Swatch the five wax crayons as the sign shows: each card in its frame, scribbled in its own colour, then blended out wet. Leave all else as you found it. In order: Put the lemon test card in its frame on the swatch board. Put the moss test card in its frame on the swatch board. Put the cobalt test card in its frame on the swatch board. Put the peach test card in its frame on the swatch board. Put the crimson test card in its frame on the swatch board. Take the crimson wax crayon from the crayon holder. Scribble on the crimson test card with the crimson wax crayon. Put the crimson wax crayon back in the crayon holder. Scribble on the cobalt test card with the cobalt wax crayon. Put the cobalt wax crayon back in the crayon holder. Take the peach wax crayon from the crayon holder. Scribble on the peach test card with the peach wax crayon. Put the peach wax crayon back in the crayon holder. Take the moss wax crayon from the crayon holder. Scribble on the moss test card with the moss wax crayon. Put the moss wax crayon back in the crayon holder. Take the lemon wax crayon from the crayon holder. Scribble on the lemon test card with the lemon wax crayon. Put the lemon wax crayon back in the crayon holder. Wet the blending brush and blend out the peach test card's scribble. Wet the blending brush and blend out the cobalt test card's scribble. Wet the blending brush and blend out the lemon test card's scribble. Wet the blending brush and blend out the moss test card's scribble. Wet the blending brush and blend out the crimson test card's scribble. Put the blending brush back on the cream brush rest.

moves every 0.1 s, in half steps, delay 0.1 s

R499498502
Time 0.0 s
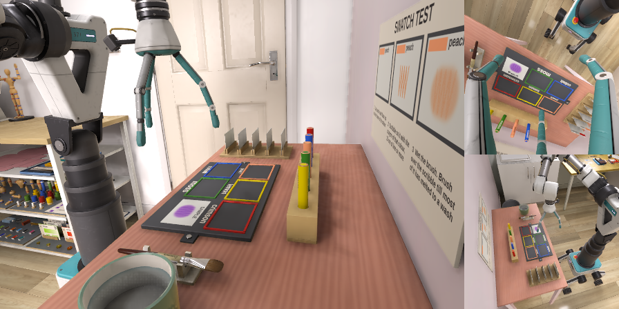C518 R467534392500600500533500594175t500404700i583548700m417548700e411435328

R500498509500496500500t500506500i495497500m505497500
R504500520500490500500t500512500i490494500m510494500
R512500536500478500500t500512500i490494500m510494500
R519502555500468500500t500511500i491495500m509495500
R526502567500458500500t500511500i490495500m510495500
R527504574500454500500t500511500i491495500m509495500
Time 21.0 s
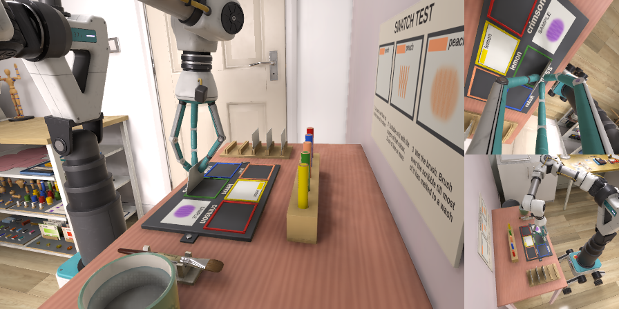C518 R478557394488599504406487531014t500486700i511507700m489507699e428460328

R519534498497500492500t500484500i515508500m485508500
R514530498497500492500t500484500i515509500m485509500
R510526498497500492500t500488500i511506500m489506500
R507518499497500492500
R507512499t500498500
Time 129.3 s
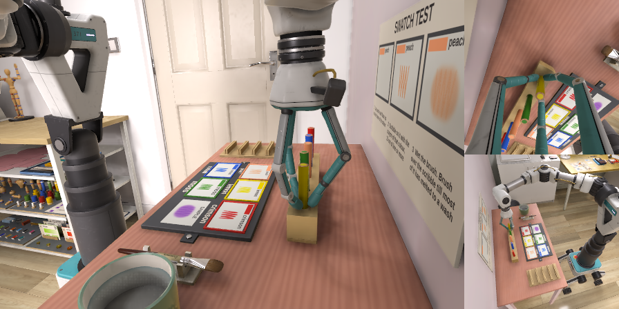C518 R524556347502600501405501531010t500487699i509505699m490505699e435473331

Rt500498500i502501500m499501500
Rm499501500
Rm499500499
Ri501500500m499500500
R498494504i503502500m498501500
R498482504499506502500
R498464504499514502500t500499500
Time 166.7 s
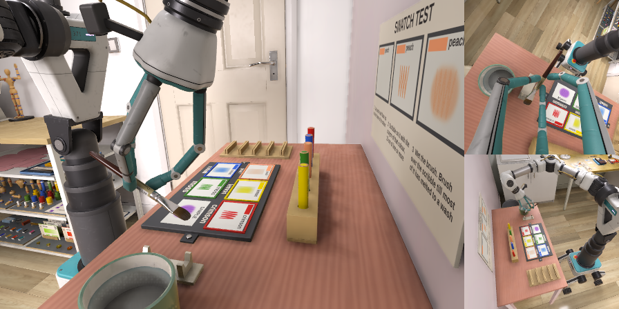C518 R467538331453587516531500595017t500492699i515512700m485511700e412466319

R490494460
hold
R497496497
hold
hold
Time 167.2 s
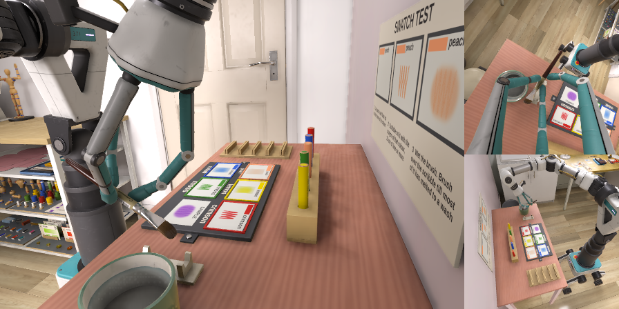C518 R465537323453587515531500595017t500492699i515512700m485511700e410466318

hold
R488498468
R478502437
R472516421
R473532428
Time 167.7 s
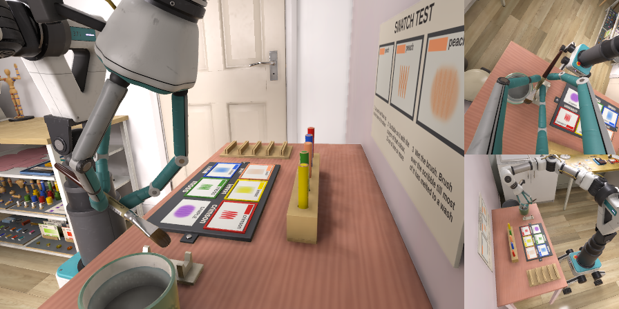C518 R463537318453587515531500595017t500492699i515512700m485511700e409466318

R481554450
R488566468e506520501
R498556499e510518502
R504536520
R501514512
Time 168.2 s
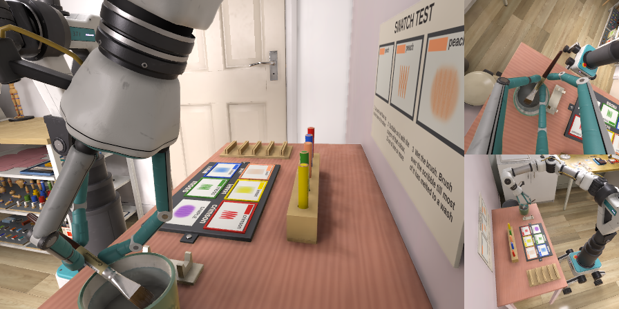C518 R461548310452587516531500595017t500492699i515512700m485511700e408469317

R495502491
R495498496
R500498513
R500498509
R497496492
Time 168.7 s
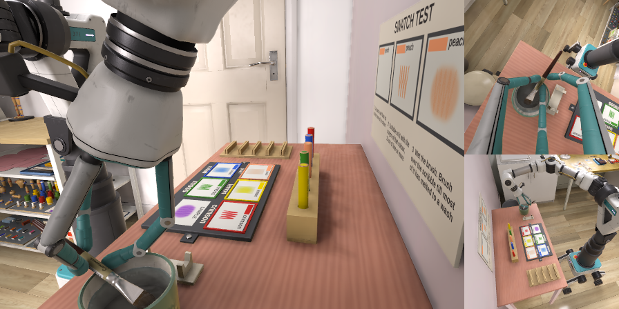C518 R461549311452587515531500595017t500492699i515512700m485511700e408470317

R497496497
R500496513
R501496512
R497492497
R495476491
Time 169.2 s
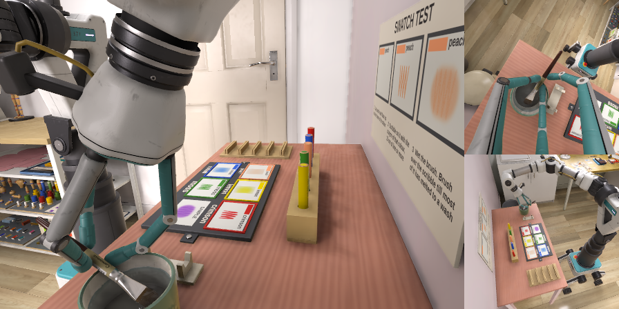C518 R461549311452587515531500595017t500492699i515512700m485511700e408470317

R497456503
R505432527
R513420554
R523436588
R530464617e525486512
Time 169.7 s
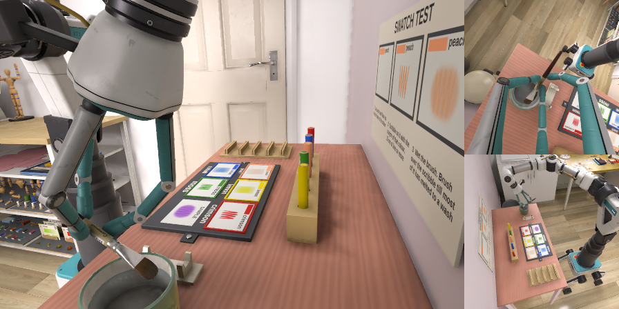C518 R462539314453587515531500595017t500492699i515512700m485511700e408467317

R527492638
R520508648
R509518652
R504522654
R502524653
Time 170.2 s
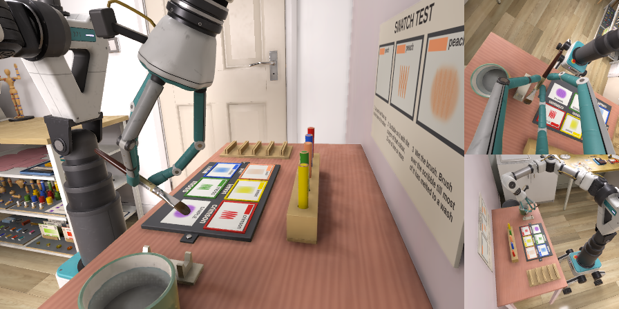C518 R467539341452587514530501595017t500492699i515512700m485511700e412466319

R502526653e540508518
R501526652
R501526652
R501526652
R501526650
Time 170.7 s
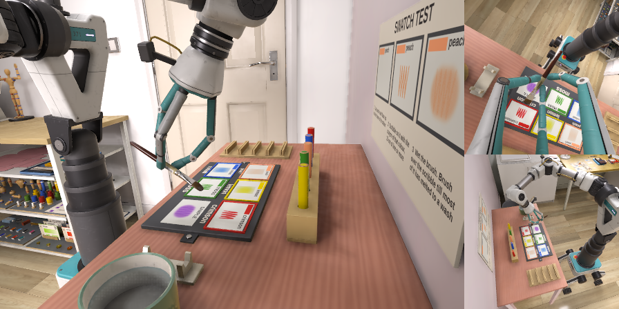C518 R468545370452587514530501595017t500492699i515512700m485511700e421467323

R502532644
R502538631
R503542598
R503542565
R502530534
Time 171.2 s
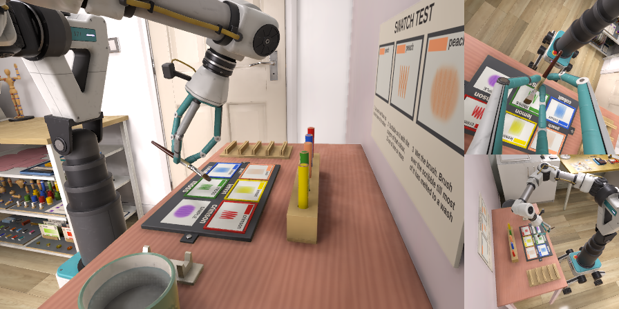C518 R469552395452587515530501595017t500492699i515512700m485511700e434471331

hold
hold
hold
hold
R499508502
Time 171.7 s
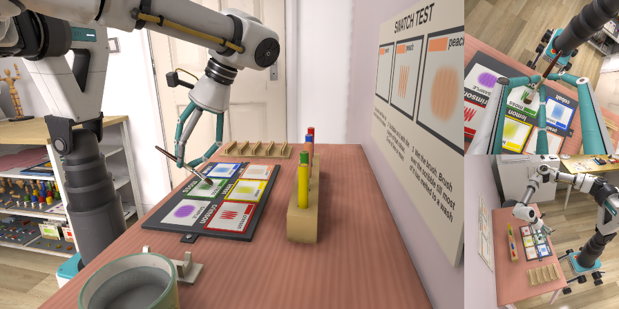C518 R470555398452587515531500595017t500492699i515512700m485511700e436473332

R494516504
R463516514
R433508522e472502479
R433502522e472498479
R461498513
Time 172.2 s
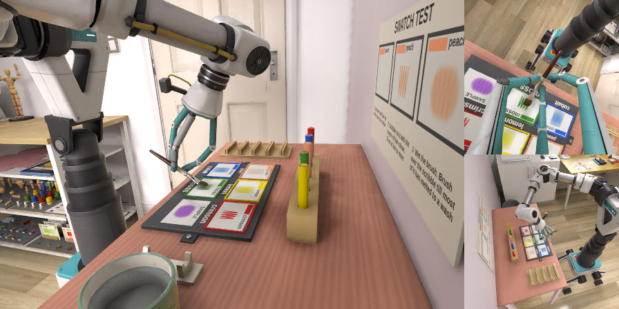C518 R464557400452587515531500595017t500492699i515512700m485511700e435474331

R519498498
R562498485
R565498484
R536498493
R479498508
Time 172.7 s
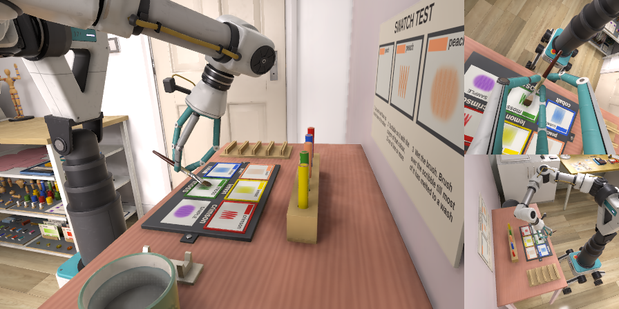C518 R469558399452587515531500595017t500492699i515512700m485511700e436474332

R435496521
R434496520
R462496511
R516498483
R555498462
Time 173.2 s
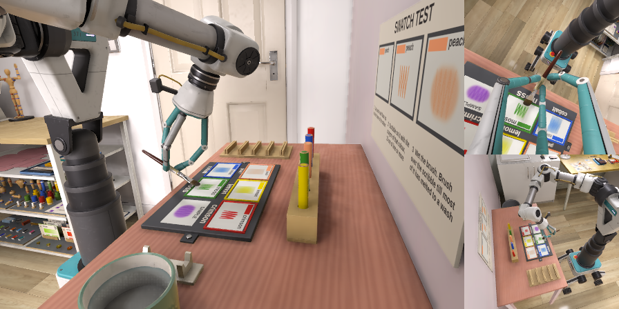C518 R461557401453587515531500595017t500492699i515512700m485511700e433474330

R555498462
R531498477
R477498503
R436498519e469496477
R433498522e469496477
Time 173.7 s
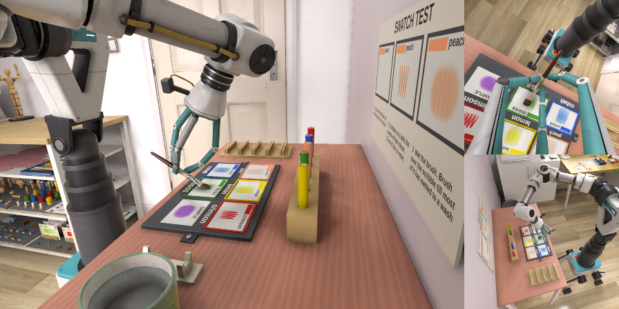C518 R466557396452587515531500595017t500492699i515512700m485511700e434475330

R461498513e483496488
R520498496
R563498483
R563498483
R535498492
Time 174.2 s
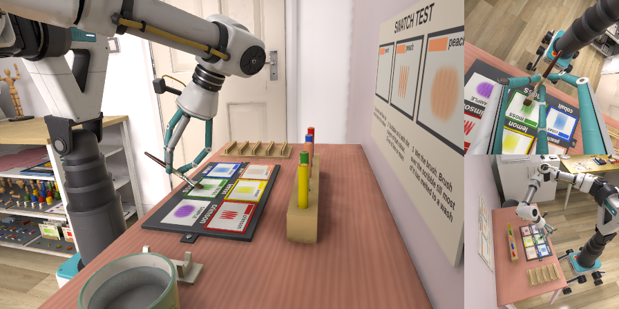C518 R465557396453587515531500595017t500492699i515512700m485511700e432474329

R478498510
R436494519
R430482509
R449468486
R479460444
